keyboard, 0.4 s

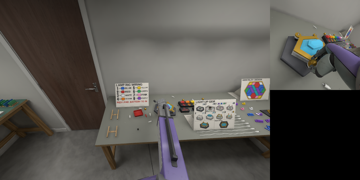R 317 766 692, -1 100 1, 77 1 64, 17, tips 16 32 122, 24 63 123, 5 64 123, -8 28 66, -16 31 57. Base. Camera 1703, 0 57 82, 100 0 0

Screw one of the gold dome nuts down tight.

> e44 x15 ring 0 1 -1
